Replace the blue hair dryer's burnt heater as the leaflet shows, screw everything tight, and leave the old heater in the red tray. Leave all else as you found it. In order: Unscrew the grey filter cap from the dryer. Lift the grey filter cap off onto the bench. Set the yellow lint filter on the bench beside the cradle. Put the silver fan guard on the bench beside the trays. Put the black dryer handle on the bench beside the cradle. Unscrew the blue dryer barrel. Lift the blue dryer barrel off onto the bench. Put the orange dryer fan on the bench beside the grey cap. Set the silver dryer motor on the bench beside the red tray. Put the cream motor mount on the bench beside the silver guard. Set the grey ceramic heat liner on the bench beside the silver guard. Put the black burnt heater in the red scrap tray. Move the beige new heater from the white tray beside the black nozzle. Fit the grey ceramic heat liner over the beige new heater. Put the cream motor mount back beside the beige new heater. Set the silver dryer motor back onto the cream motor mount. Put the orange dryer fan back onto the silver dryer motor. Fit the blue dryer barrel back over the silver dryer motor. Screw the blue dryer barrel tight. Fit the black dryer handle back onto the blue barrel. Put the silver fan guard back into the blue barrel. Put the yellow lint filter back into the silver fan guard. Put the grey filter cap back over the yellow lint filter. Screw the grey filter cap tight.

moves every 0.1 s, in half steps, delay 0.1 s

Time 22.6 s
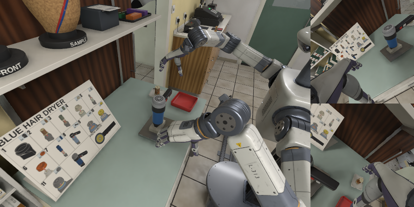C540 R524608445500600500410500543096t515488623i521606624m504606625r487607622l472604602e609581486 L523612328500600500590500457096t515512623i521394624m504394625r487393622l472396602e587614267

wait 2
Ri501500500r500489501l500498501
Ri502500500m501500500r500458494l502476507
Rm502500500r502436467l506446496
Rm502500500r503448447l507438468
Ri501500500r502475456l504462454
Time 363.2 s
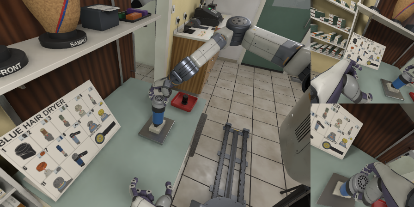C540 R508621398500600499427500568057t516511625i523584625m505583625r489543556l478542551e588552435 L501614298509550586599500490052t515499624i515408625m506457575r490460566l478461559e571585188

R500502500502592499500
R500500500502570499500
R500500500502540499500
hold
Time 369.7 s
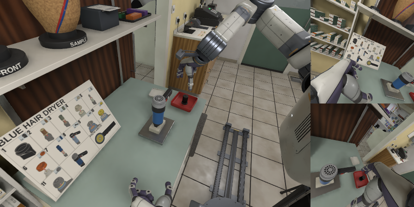C540 R536597403500600500469500595090t515494624i524599626m506599626r490540566l479539560e601528436 L501614298509550586599500490052t515499624i515408625m506457575r490460566l478461559e571584188

hold
hold
hold
hold
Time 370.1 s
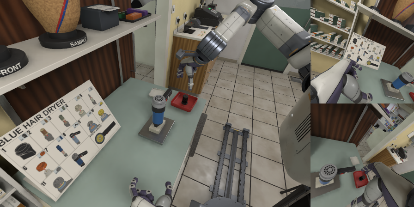C540 R536597404500600500470500595090t515494624i524599626m506599626r490540566l479539560e601528436 L501614298509550586599500490052t515499624i515408625m506457575r490460566l478461559e571584188

hold
hold
hold
hold
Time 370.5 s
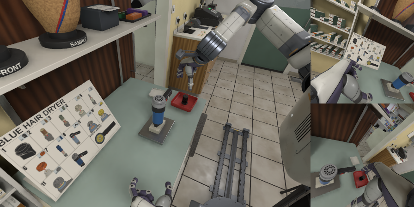C540 R536597404500600500470500595090t515494624i524599626m506599626r490540566l479539560e601528436 L501614298509550586599500490052t515499624i515408625m506457575r490460566l478461559e571584188

done
